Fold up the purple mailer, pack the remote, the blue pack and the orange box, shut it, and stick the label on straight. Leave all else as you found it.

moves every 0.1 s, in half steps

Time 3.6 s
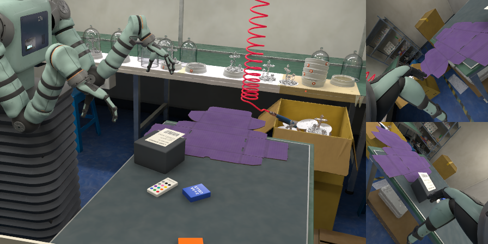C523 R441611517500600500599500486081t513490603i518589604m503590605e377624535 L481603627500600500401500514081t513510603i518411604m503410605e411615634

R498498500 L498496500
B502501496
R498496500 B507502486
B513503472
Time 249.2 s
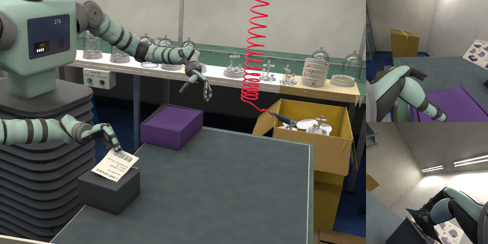C523 R461616479568547444536412470000t513532604i518541605m504543605e365598467 L514611576462557427409492541081t513511603i518412605m503410605e457594670

R496414503e503470479
R498418500e505472481
R498426500e506476485
R498450500
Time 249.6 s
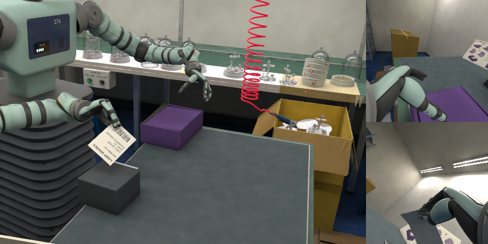C523 R461599479568547444536412470000t513532604i518541605m504542605e365592462 L514611577462557427409492541081t513511603i518412605m503410605e457594670

R498478498
hold
hold
hold
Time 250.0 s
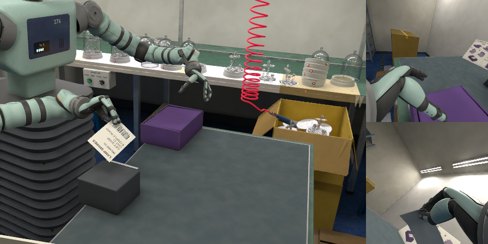C523 R461598479568547444536412470000t513532604i518541605m504542605e365591462 L514611576462557427409492541081t513511603i518412605m503410605e457594670

hold
hold
hold
hold
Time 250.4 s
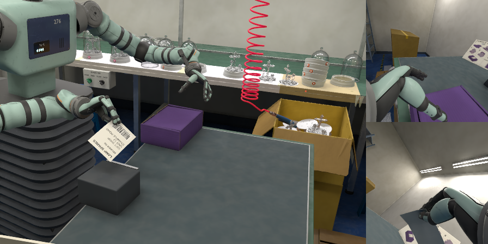C523 R461598479568547444536412470000t513532604i518541605m504542605e365591462 L514611576462557427409492541081t513511603i518412605m503410605e457594670

hold
hold
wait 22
Rt502507498i499498499m500496498
hold
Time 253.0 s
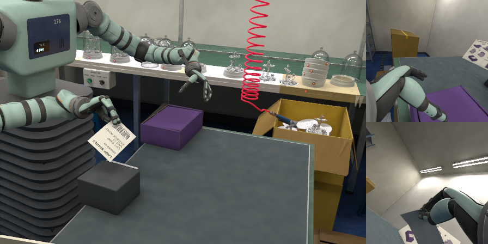C523 R461598479568547444536412470000t513532604i518541605m503542605e365591462 L514611576462557427409492541081t513511603i518412605m503410605e457594670

hold
hold
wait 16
Rt501507498
hold
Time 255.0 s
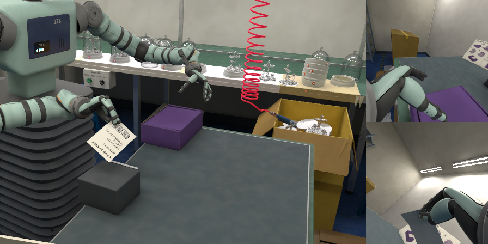C523 R461598479568547444536412470000t513532604i517540605m503541604e365591462 L514611576462557427409492541081t513511603i518412605m503410605e457594670

hold
hold
hold
hold
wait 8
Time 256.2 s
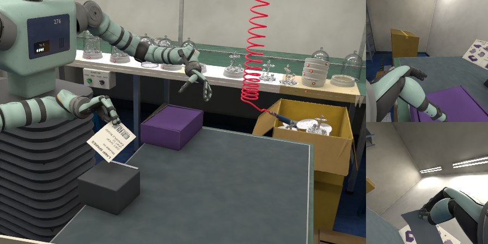C523 R461598479568547444536412470000t513532604i517541605m503541604e365591462 L514611576462557427409492541081t513511603i518412605m503410605e457594670

hold
hold
hold
hold
hold
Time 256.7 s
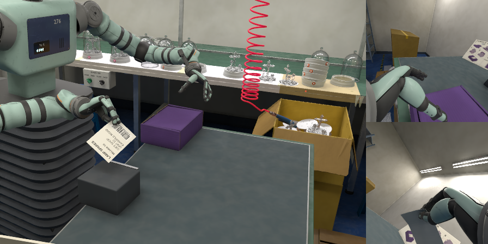C523 R461598479568547444536412470000t513532604i517541605m503541604e365591462 L514611576462557427409492541081t513511603i518412605m503410605e457594670

hold
hold
hold
Rt500507498i500498499m500498499
Re497510506
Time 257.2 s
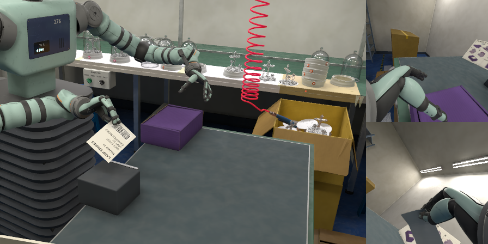C523 R461598479568547444536412470000t513532604i517541605m503541604e365591462 L514611576462557427409492541081t513511603i518412605m503410605e457594670

R498496502e481540525
Re468568545
Re464578560
Re467576569
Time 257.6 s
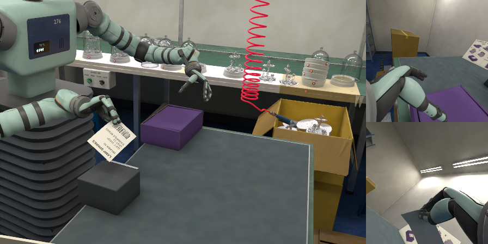C523 R461598479568547444536412470000t512532604i517541605m503542605e359604471 L514611576462557427409492541081t513511603i518412605m503410605e457594670

Re473572579
Re478570590
Re483564599
R502498514500492498500e488542574 L498496500501506494500t500490502i500506501m500506500
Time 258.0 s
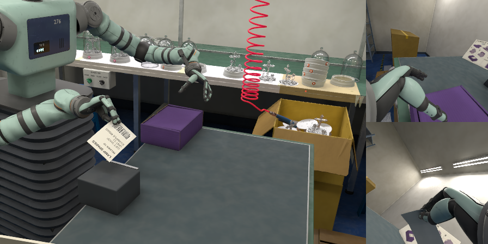C523 R461598480569547445537412470000t512532604i517541605m503542605e354619490 L514611577462558428409493542081t513510603i518412605m503410605e457594670

R507498539500478498500e491510523 L498496502502518488500i500512501m500511500
R512498555500468500500e492492487 L500498502505528481500m500512500
R512500559500466500500e496486472 L500496500507530479500t500495500i500506499m500505500
R514500559500466500500 L498496500507528481500i500500499m500505500
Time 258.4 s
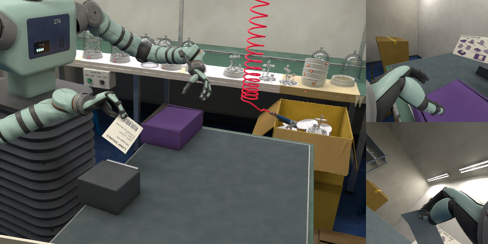C523 R465598492579547461542412480000t512532604i517541605m503542605e352619491 L514611577457566438419502559064t513500605i518425606m503422605e460594667

R514498561500464500500 L498496502507528479500t500497499i500501499m500504500
R514496561500464500500 L499496504505530479500t500499500i500499500m500501500
R514498561502464500500 L499496504505530481500t500491500i500506500m500503500
R514498561502464500500e518480469 L498496502507528481500t500498500i500501500m500501500
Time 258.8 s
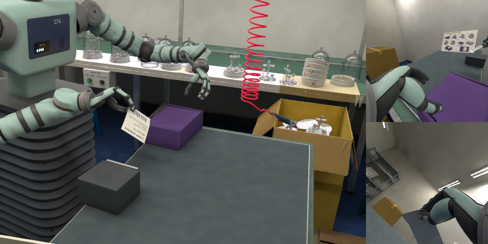C523 R469598506587547484546412491000t512532604i517541605m503542605e354617486 L514611579455575452436510576056t513495605i518427605m503425605e463592663

R514498559500464500500e522476467 L498496500507528479500t500492500i500505500m500503500
R514498559500464500500e526478472 L498496500507528479500t500502500i500498500m500499500
R514498561500464500500e531480476 L498496502507528481500m500499500
R516498560500464500500e535480479 L496496503507528481500m500499500
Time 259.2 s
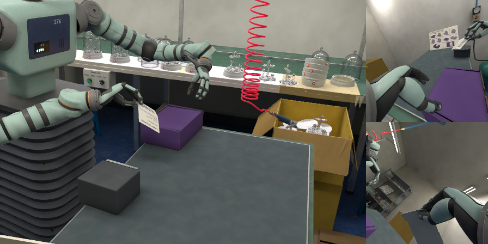C523 R472598521588547507546412504000t512532604i517540605m503542605e359612480 L515612579459584466456514588056t513495605i518426605m503425605e466590660

R516498560500464500500e538480483 L496496503505528479500
R516498560500464502500 L496496503505530479500
R516498560502464502500 L497496505507530481500
R516498558502464500500 L498496502507528481500
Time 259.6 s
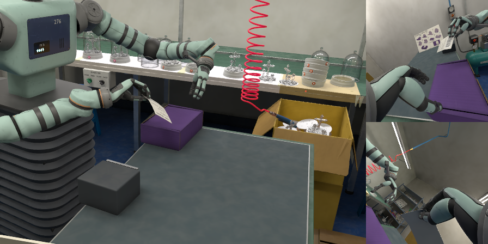C523 R476599535583547531544412516000t512532604i517541605m503542605e368609478 L515612580466592478479515597057t513495605i518426605m503425605e469588656

R516498558500464500500 L498496502507528479500
R516502560500466500500 L496496503507528479500
R518506558500466500500 L494496503505528481500
R516516554500464500500 L494498503505528481500
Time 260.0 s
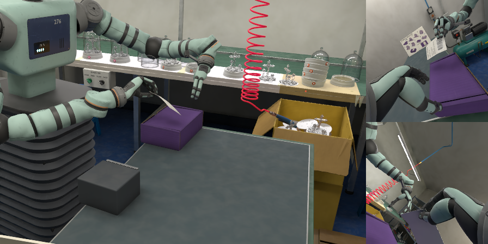C523 R480600549572546552538411527000t512532604i517541605m503542605e378607480 L515612581477597489503512599057t513495605i518426605m503425605e472586654

R513528547500464500500 L496498503507528479500
R510542531500466500500 L496496503507530479500
R506556511498466502500 L494496503507530481500
R498554500500474502500 L494496503507528481500
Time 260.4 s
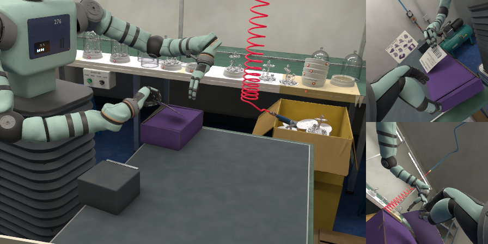C523 R482611555556547568530412536000t512532604i517541605m503542605e385609487 L515612583491600498527504596057t513495605i518426605m503425605e473584651

R496546499500488500500 L494498503505528481500
R496538499 L494496503504522485500
R496534501 L496496501503510492500
R498526498500500500500
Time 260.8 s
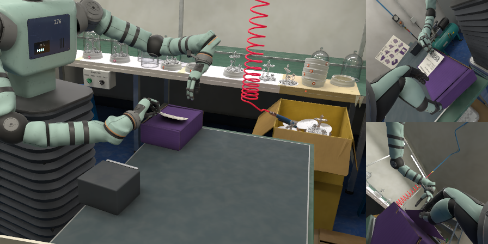C523 R482620555554547570529412537000t512532604i517541605m503542605e385611491 L515612583501600502539498592057t513495605i518426605m503425605e474583651

R498512498
R498502500
hold
hold
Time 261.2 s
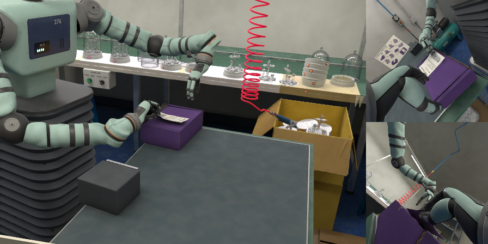C523 R482622555554547570529412537000t512532604i517541605m503542605e385612492 L515612583501600502539498592057t513495605i518426605m503425605e474583651

hold
hold
hold
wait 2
R500496498 L477508479
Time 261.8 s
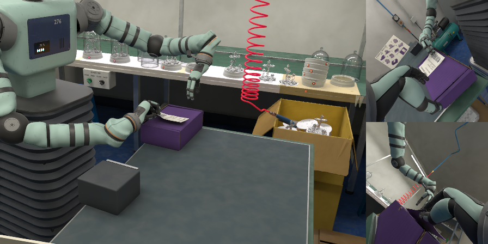C523 R482622555554547570529412537000t512532604i517541605m503542605e385612492 L515613583501600502539498592057t513496605i518426605m503425605e474583651

R502498500 L456522458
R500502500 L449526451
R498504500 L449526453
R498502500 L449526453e487532476
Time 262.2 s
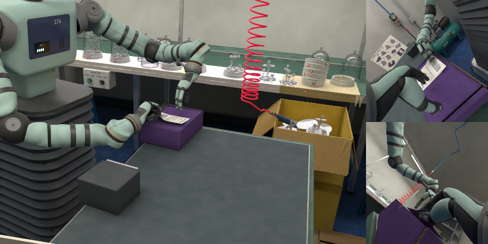C523 R483623555554547570529412537000t512532604i517541605m503542605e386612493 L504619572501600502539498592057t513496605i518426605m503425605e472588648

L454524456e486532474
L470520474
L489516491
L496516501
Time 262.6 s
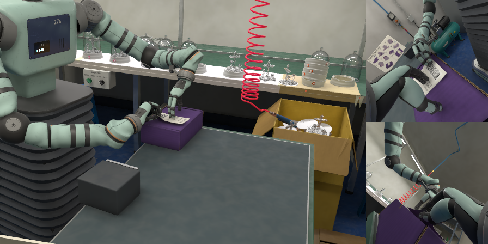C523 R483623555554547570529412537000t512532604i517541605m503542605e386612493 L499624567501600502539498592057t513496605i518426605m503425605e469594645

Rt500505498i500498499 L498514500
R498494500t500502500i500499500m500499500 L498510500
R500492502t501500500i500501500m500501500
R500492502t501499500i500502501m500502500
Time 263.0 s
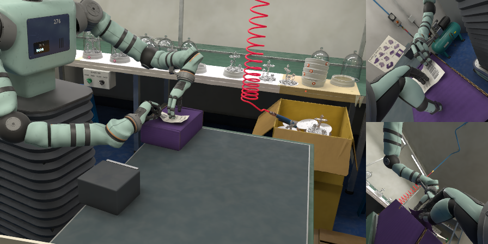C523 R483622555554547570529412537000t512530605i517541605m503542604e386611493 L499625567500600500539500592057t513496605i518426605m503426605e469594644

R500492502t501499499i500503501m500503500
R501490504t501499499i500504501m500503500 Lm500499501
R501490504t501496499i500508500m500508500 Li500498500
R500490502t501490500i500515501m500513501 Lm500499502
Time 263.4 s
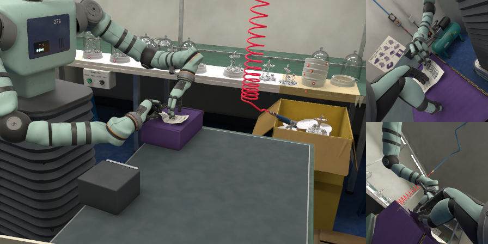C523 R483621556554547570529412537009t511525604i517545606m503548604e387611493 L499625567500600500539500592057t513496605i518426605m503426604e469595644

R498492498t502489500i500512499
R490494487t503491500i500509500e489502495 Lm500499502
R481496476i500504499m500503500e480504489
R474496471t502501500 Li500501500m500498502
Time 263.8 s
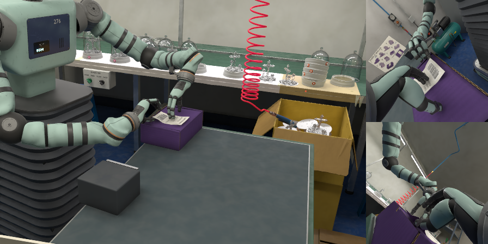C523 R480620553554547570529412537030t514515604i517557605m503557605e384611491 L499625567500600500539500592058t513496605i518425605m503426605e469595644

R476494469t500505500
R479484463t499506500
R480472458t499505500
R480466458
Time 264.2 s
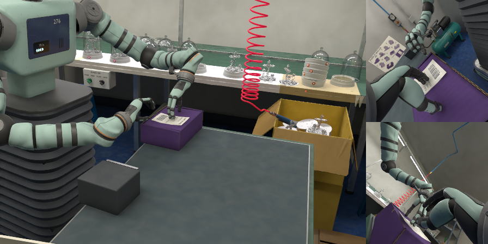C523 R476616544555547569529412537024t513520604i517557605m503557605e379610485 L499625567501600500539500592057t513496605i518426605m504426605e469595644

R483468462
R489480475 Lm500497502
R494490489
hold
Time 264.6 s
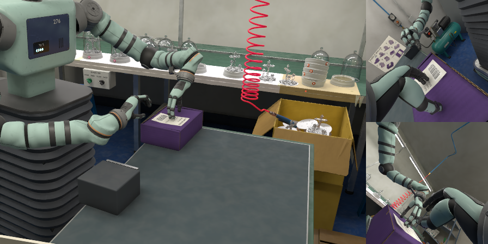C523 R474613540554547570529412537024t513521604i517557605m503557605e376607480 L499625566501600500539500592057t513496605i518426605m504426605e469595645

hold
R500498500
Lm500496502
hold
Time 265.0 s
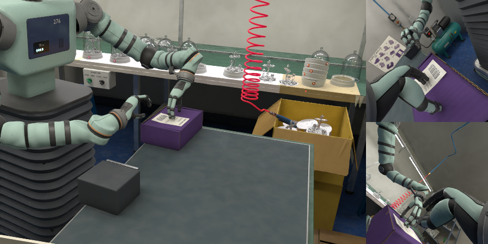C523 R474613540554547570529412537024t513521604i517557605m503557605e376607480 L499625567501600500539500592057t513496605i518426605m504426605e469595645

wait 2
R502500502
hold
R500498500
hold
Lm499495502
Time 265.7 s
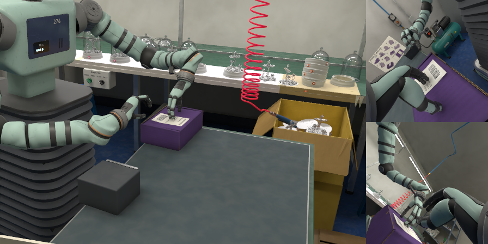C523 R474613540554547570529412537024t513521604i517557605m503557605e376607480 L499625567501600500539500592057t513496605i518426605m504426605e469595645

R498488488t500494500i500506500m500506500 L500500502
R494474469t500490500i500510500m500510500 L500484502
R490464455 L489478495t500495500i500505500m500505500
R487460451 L468484488500500500500t500490500m501509499
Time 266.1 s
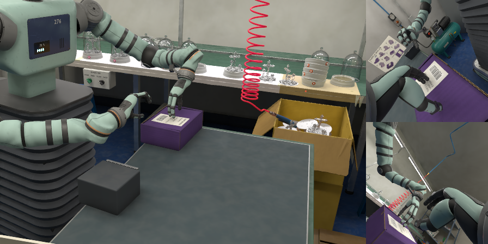C523 R473609534554547569529412537040t513514604i517566605m503566605e374604476 L498623566500600501539499592057t513495605i518427605m503423607e470593645

R487458451 L455492484t500496500i500505500m501509498
R487458453 L453496482498502502500t500496500i500505500m500506499
R491468465 L455498482496502503500t500497500i500505500m500505500
R496484484 L455498482t500496500i500503500m500502500
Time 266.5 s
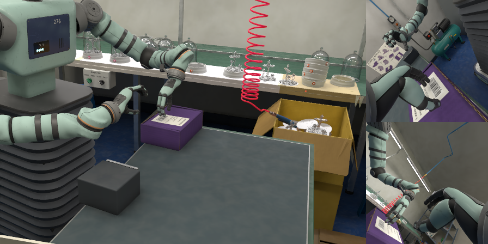C523 R471601524554547570529412537043t513511604i517567605m503567605e372599469 L489622562500600499539501592042t513488605i518434605m504434605e468595645

L466504487t501483497i500510498m500505498
L483512496498500500500t500500499i500501500m500501500
L496516501t500503500
L498518500
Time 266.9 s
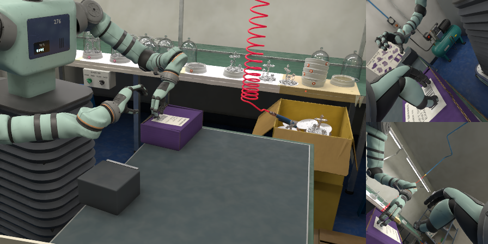C523 R471600523554547570529412537043t513511604i517567605m503567605e372599469 L484624560500600498539502592034t513483604i518437605m504436605e466598645

L498514500
hold
L500500502m500499500e497506496
L501484504e502498498
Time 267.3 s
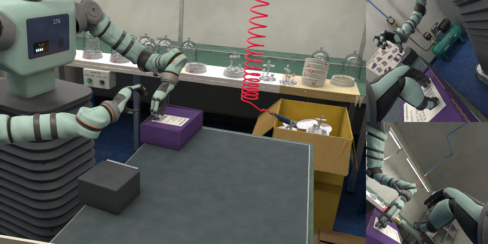C523 R471600523554547570529412537043t513511604i517567605m503567605e372599469 L484625560500600499539501592036t513485604i518436605m503436605e466598645

L519476493t500502501e512488486
L552482479e523480459
L574492467t500499500
L582494462t500499500
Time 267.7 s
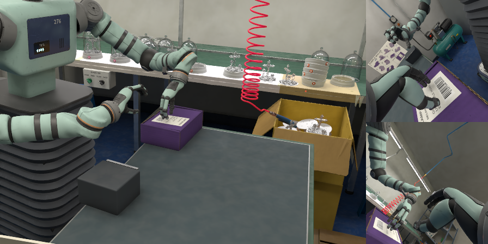C523 R471600523554547570529412537043t513511604i517567605m503567605e372599469 L495622556499600498539502592039t513487605i518436605m503435605e470595637

R498498500 L563500471
L529508488
L506512499
L496512503
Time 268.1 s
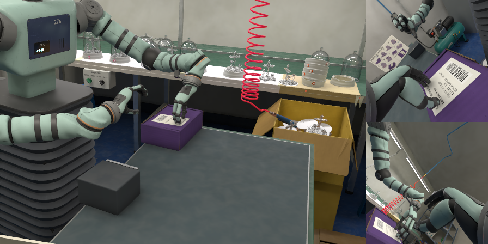C523 R471600523554547570529412537043t513511604i517567605m503567605e371599469 L503624552499600498539502592038t513486605i518436605m503435605e472592630

L496510503
L498510502
L501492508t501506500i500494500m500495500
L504458518t502512500i500490500m500490500
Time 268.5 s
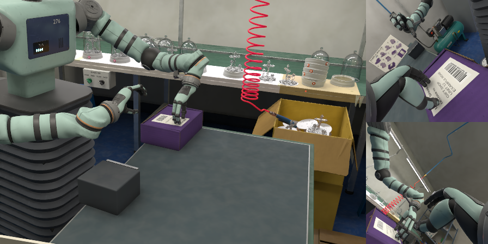C523 R471600523554547570529412537043t513511604i517567605m503567605e372599469 L503624553500600499539501592040t512487605i518434605m503434605e472592631

L507438537t501511500
L507448564t500506500
L507464580t500501500
L510476585
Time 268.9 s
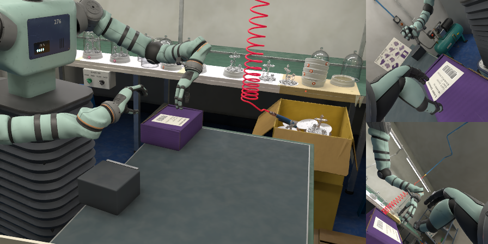C523 R471600523554547570529412537043t513511604i517567605m503567605e371599469 L505614565500600498539502592058t513497605i518426605m503426605e474587642

L512480583
L511484579e491490552
L509486561e493494535
L502490532
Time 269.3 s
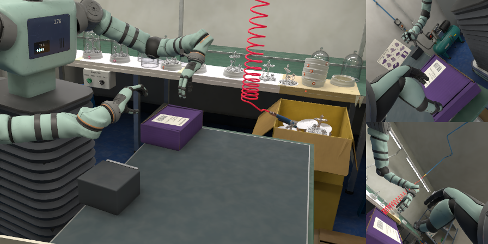C523 R471600523554547570529412537043t513511604i517567605m503567605e372599469 L508610582500600498539502592058t513496605i518426605m503426605e472585654

L499496510
hold
L498498500
hold
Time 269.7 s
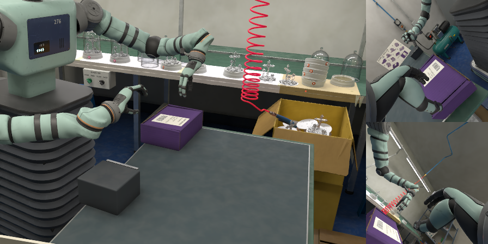C523 R471600523554547570529412537043t513511604i517567605m503567605e372599469 L508610583499600498539502592058t513496605i518426605m503426605e472585655

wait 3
R496496501
hold
hold
R489504465508506511500
R482512430515512524500 L498496500
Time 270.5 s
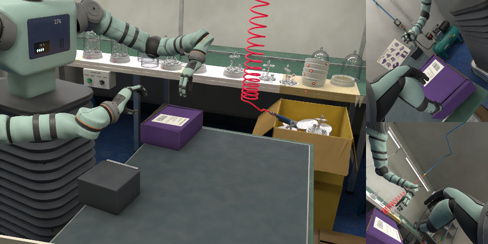C523 R471601520554547570533412534043t513511604i517567605m503567605e370598468 L508610583499600498539502592058t513496605i518426605m503426605e472585655

R480514416518514526500
R480514416518514526500
R481514418518514526500
R481512420518514526500e472486486
